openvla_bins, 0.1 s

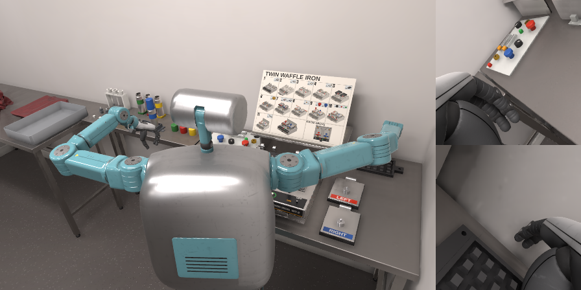R 732 50 1380, 9 84 53, 49 -50 71, 96, tips 15 -26 115, 21 119 116, 4 121 116. L -310 -3 1430, 9 84 54, -70 43 -56, 29, tips 15 -25 125, 24 -68 125, 7 -69 125. Base. Camera 909, -9 -84 -54

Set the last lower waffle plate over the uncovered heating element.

128 128 128 128 128 128 255 128 128 128 128 128 128 128 128 128 128 128 128 128 128 128 77 128 128 128 128 128 128 128 128 128 128 128 128
